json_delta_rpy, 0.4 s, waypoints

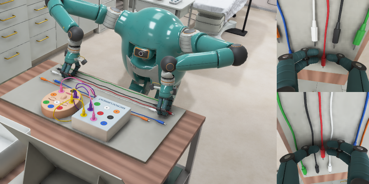R 457 -239 12, 9 -10 -99, 100 0 9, 17, tips 0 -18 129, 12 17 130, -12 16 131. L 459 294 11, 9 11 -99, -100 0 -9, 18, tips 0 17 128, 12 -18 130, -12 -17 131. Base. Camera 1682 721 912, -77 -36 -53, -47 88 9

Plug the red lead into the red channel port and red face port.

{"right": {"position": {"x": 0.1, "y": 0.0, "z": -4.5}, "rotation": {"roll": -0.1, "pitch": 0.3, "yaw": 0.1}, "grip": 0.10, "thumb": {"thumb_x": 0.0, "thumb_y": 0.0, "thumb_z": 0.6}, "index": {"index_x": 0.0, "index_y": 0.0, "index_z": 1.2}, "middle": {"middle_x": 0.0, "middle_y": -9.0, "middle_z": 0.1}}, "left": {"position": {"x": 1.3, "y": -0.2, "z": -6.9}, "rotation": {"roll": 0.1, "pitch": 0.2, "yaw": 0.1}, "grip": 0.00, "thumb": {"thumb_x": 0.0, "thumb_y": -4.0, "thumb_z": 2.0}, "index": {"index_x": 0.0, "index_y": 5.7, "index_z": 1.4}, "middle": {"middle_x": 0.0, "middle_y": 8.1, "middle_z": 0.1}}, "base": {"forward": 0.1, "left": 0.0, "turn_left": 0.0}}
